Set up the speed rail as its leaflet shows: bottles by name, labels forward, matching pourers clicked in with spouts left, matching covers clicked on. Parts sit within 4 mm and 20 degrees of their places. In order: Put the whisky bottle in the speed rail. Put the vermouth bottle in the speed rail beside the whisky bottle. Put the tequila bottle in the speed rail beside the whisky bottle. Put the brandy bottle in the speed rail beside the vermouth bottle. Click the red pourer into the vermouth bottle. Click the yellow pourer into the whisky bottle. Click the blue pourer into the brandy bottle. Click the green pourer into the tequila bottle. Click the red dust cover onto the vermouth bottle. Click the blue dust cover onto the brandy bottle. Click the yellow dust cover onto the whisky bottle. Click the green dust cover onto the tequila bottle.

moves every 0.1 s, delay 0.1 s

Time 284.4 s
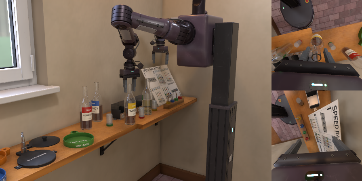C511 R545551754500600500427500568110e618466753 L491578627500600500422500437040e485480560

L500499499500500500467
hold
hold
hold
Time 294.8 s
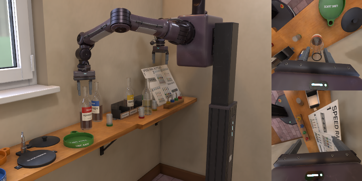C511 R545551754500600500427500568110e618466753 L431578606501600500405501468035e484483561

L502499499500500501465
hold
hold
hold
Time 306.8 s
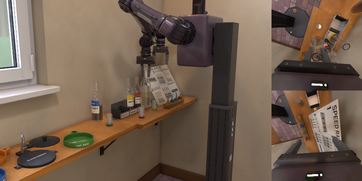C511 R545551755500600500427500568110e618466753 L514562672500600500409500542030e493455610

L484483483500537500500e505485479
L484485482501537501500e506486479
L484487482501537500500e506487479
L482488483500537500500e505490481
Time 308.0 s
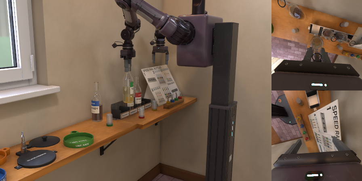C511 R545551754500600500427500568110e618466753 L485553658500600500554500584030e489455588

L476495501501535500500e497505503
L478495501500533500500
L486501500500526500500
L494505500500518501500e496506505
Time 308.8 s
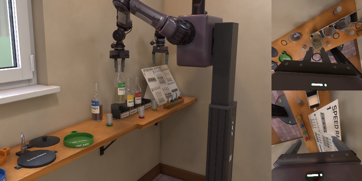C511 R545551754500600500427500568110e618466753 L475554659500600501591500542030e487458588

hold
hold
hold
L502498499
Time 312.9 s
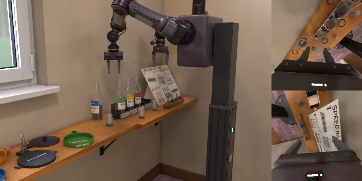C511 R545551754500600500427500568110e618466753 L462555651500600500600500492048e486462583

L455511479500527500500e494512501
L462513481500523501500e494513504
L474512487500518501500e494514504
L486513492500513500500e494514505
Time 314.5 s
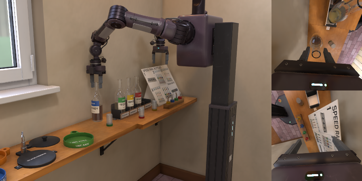C511 R545551754500600500427500568110e618466753 L441577642500600500586500449048e479479584

Le499502505
hold
L501499499500500500460
L501500499500500500460
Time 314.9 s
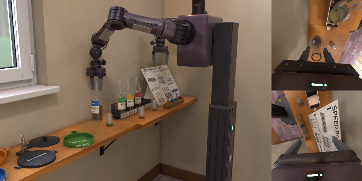C511 R545551754500600500427500568110e618466753 L442578641500600500586500449048e479479584

L501500499500500500460
hold
hold
L501499499501500500468
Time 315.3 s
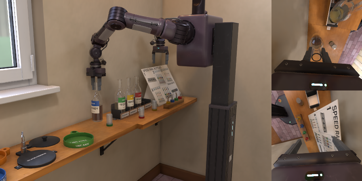C511 R545551754500600500427500568110e618466753 L441579641500600500586500449030e479479584

hold
hold
hold
hold
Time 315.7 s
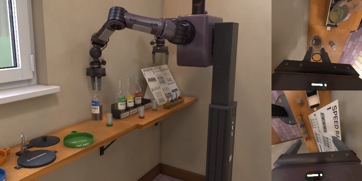C511 R545551754500600500427500568110e618466753 L441579641500600500586500449030e479479583

hold
hold
L501489499
L502480499
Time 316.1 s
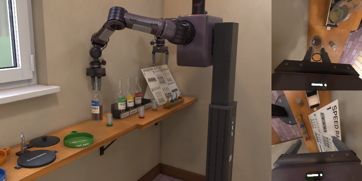C511 R545551754500600500427500568110e618466753 L442578641501600500586500448030e479479583

L505475499
L511475497
L522476495
L533479493
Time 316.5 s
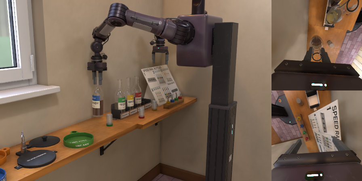C511 R545551754500600500427500568110e618466753 L446568640500600501586500449029e481474578

L544482490
L552483489500499500500e508493478
L556483492500491499500
L556484497500481499500
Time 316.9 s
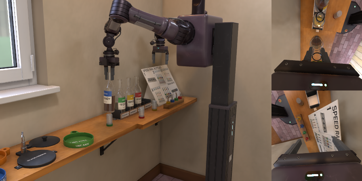C511 R545551754500600500427500568110e618466753 L468561637500600501589501454029e485472567

L553487507500475499500e504487505
L550489517499473499500e500484519
L546490528500471500500e497486532
L543492537500470500500e499481543
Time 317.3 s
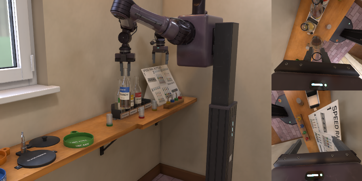C511 R545551754500600500427500568110e618466753 L489557644500600500600500493029e485467573

L539494544500469500500e500482553
L537495547500468500500e500491556
L535495549501468500500e502498556
L534495548501468500500e507501556
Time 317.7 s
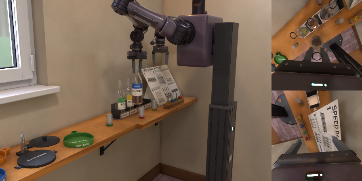C511 R545551755500600500427500568110e618466753 L505555664500600500592500539029e486462596

L534494548501468500500e513498555
L532494548501469500500e520494554
L527495549501470500500e523498551
L520495548501472500500e522505547
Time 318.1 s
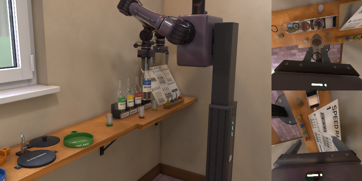C511 R545551755500600500427500568110e618466753 L519554687500600500564500577029e493461620

L510495544501480500500e521506539
L500495539501488500500e524500532
L491495535e526496527
L485494534e525499526
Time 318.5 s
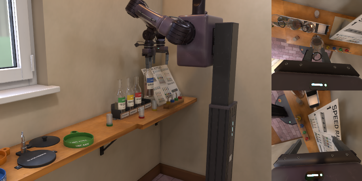C511 R545551755500600500427500568110e618466753 L520553706500600500546500589029e503461635

L484494529501500501500e520504523
L488496523e516506519
L493501513e510507513
L497506504e505507508
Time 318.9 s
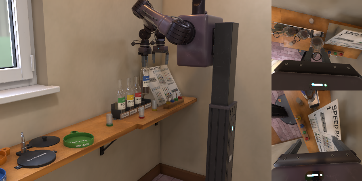C511 R545551755500600500427500568110e618466753 L514552717500600500546500589029e510463642

L499504499e502505505
Le502502503
hold
hold
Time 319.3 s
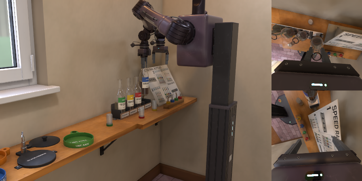C511 R545551754500600500427500568110e618466753 L514554717500600501546500589029e510464643

hold
hold
L500498497
L500497496
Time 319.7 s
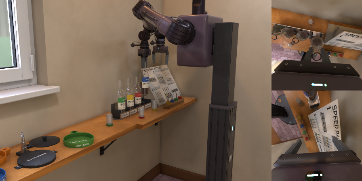C511 R545551755500600500427500568110e618466753 L514554717500600500546500589029e510464643

L500497497
hold
hold
hold
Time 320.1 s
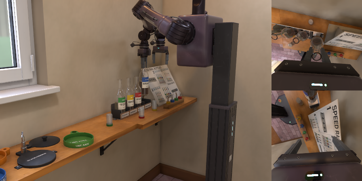C511 R545551755500600500427500568110e618466753 L514554717500600500546500589029e509464643

L500498498500491500500
L499498498500483501500
L500502498500488501500
L501507498500496500500
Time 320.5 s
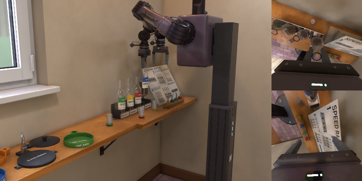C511 R545551755500600500427500568110e618466753 L513555717499600500531500595029e509466643

L501516498
L500524498
L500528498
L500528498
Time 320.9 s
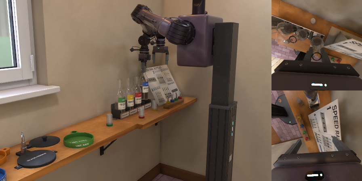C511 R545551755500600500427500568110e618466753 L513566717499600500531500595029e508472645

L501524497
L501519497
L501512498
L501507498
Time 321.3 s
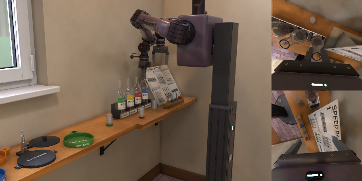C511 R545551755500600500427500568110e618466753 L513576717499600500531500595029e507477647

L501504498
L501503498
hold
L500500498
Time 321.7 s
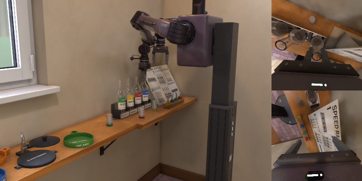C511 R545551754500600500427500568110e618466753 L514577717499600500531500595029e507478647

hold
hold
L500498498
hold
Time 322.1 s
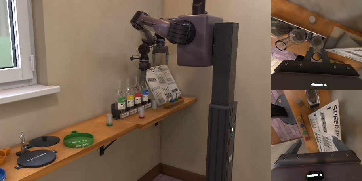C511 R545551755500600500427500568110e618466753 L514577717499600500531500595029e507478647

hold
hold
L501497498
hold
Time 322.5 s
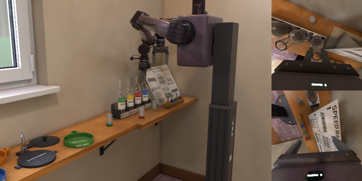C511 R545551755500600500427500568110e618466753 L514577717499600500531500595029e507478647

hold
hold
L500499498500500500519
hold
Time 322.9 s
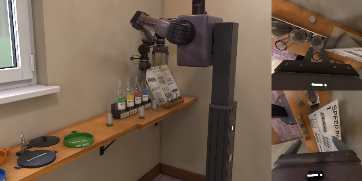C511 R545551755500600500427500568110e618466753 L514577717499600500531500595029e507478647

hold
hold
hold
hold
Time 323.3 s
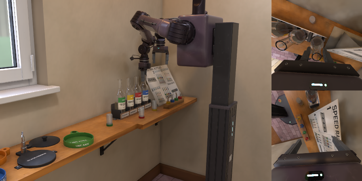C511 R545551754500600500427500568110e618466753 L513577717499600500531500595048e507478647

R502501498500501500460 L501497498
R510509499500503500460 L502486498
R519519499500506500460 L502474497
R529529500500509500500 L501462495
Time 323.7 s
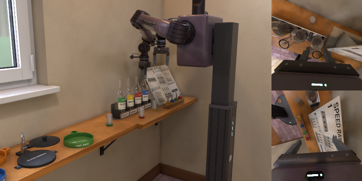C511 R549555755500600500430500572102e622469754 L514571717499600500531500595048e507475646

R537536500500511500460 L499455491500500500506
R540540499500513500461 L496460483
R540542499501514500500e535544500 L493471474
R539542500501513500500e535545495 L489484465
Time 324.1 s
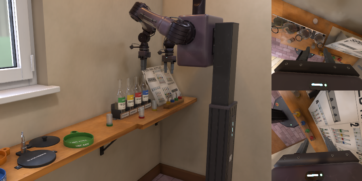C511 R566573755499600500445500584048e637485755 L512555710499600500531500595048e503465637

R540542501500513499500 L486495458
R537541500500513499500 L483503452e476495463
R532539500501512500500 L480508447e476496459
R521534500501509500500 L478510446
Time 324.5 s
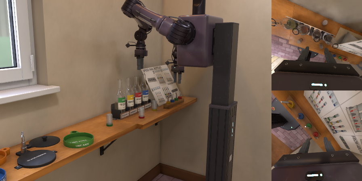C511 R582592756500600500463500593048e651497750 L505555690499600500531500595054e492462619

R510524499500506500500 L475509447
R504512499 L472508448
L471508449
L470508449e493504454
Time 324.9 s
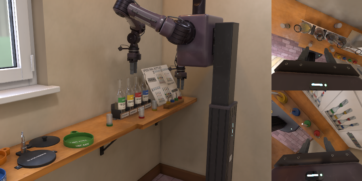C511 R585599756500600500468500595048e651498749 L493559667499600500531500595054e485464597

L470507449e497504454
L470507450e500506455
L470507451e502509456
L469507451e504510458
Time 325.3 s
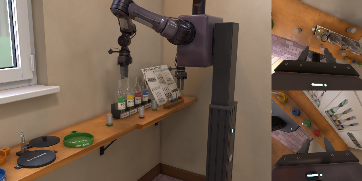C511 R585599756500600500468500595048e651498749 L479563646499600500531500595054e485467576

L469509450500500499500e506512460
L470511450e508513462
L473513451e509517465
L476517453e508524468
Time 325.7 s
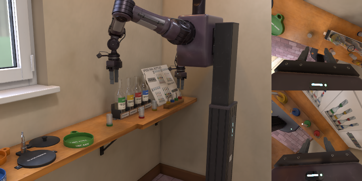C511 R585599756500600500468500595048e651498749 L466568624500600501531499595054e488473557

L480519457e508525472
L485518466e506520482
L491513477e504515489
L497506489e502508494
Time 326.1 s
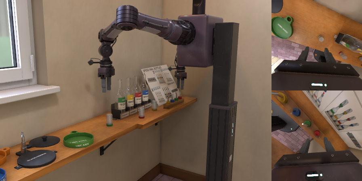C511 R584599756500600500468500595048e651498749 L459576609501600500531499595054e492483547

L500501497
R501500500
hold
hold
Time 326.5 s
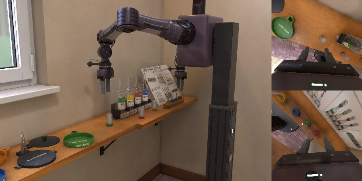C511 R584599756500600500468500595048e651498749 L459576608500600500531500595054e492483547

hold
L501499500
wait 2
R501501500
R501509500
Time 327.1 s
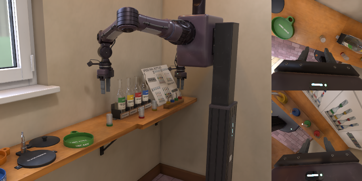C511 R584599756500600500468500595048e651498749 L459576609500600500531500595054e492483547

R501518500
R501528500e483497509
R500534500e480502510 Le498501502
R501529499e483505507
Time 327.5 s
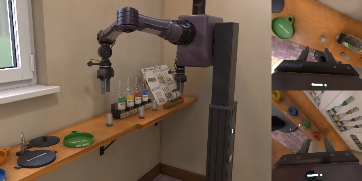C511 R585609757500600500468500595048e644497753 L459576608500600500531500595054e492484547

R501523498e485505505
R500511499e492503503
Re497501501 L501499499
R501499499
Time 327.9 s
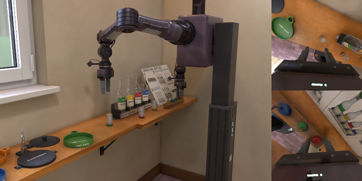C511 R584617756500600500468500595048e641498754 L459576609500600500531500595054e492484546

R501499499500500500460
R501500500500500500460
R501500500500500500460
hold
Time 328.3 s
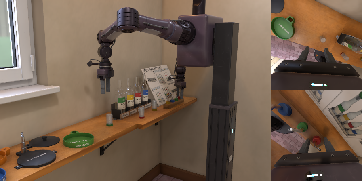C511 R584617757500600500468500595048e641498754 L459576609500600500531500595054e492484547

R501499499500500500460
R501499499501500500469
hold
R501499499500500500500
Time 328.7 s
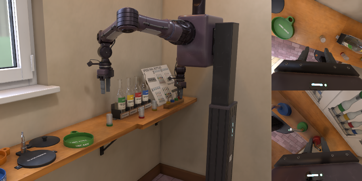C511 R584617756500600500468500595027e641498754 L459576609500600500531500595054e492484547

hold
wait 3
R500500500
R501500501
R501499500
